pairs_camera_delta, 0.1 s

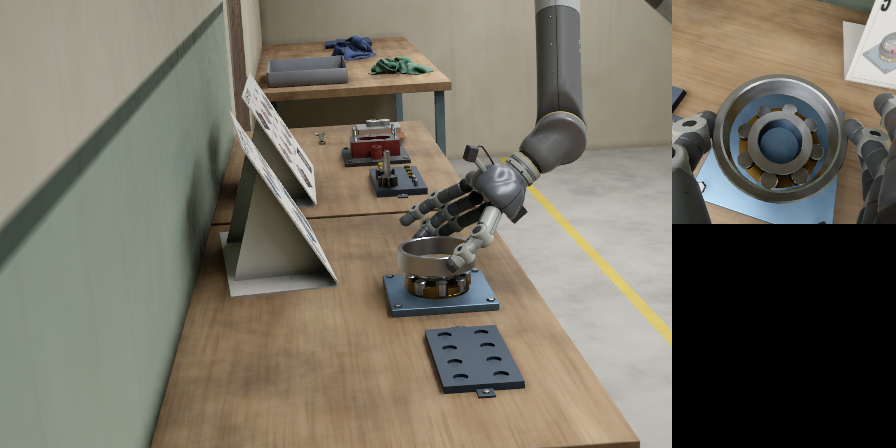R 175 36 1763, -74 67 -2, -29 -29 91, 125, tips 0 -77 177, 30 94 176, 0 71 179, -30 95 176. Base. Camera 612, -6 -96 -27

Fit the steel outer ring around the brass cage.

position x=+2 y=+3 z=+2 rotation rx=+0.0 ry=+0.1 rz=+0.0 grip=-15 thumb thumb_x=+0 thumb_y=+36 thumb_z=+1 index index_x=+0 index_y=+0 index_z=+0 middle middle_x=+0 middle_y=-53 middle_z=-6 ring ring_x=+0 ring_y=+0 ring_z=+0 | base forward=+0 left=+0 turn_left=+0.0
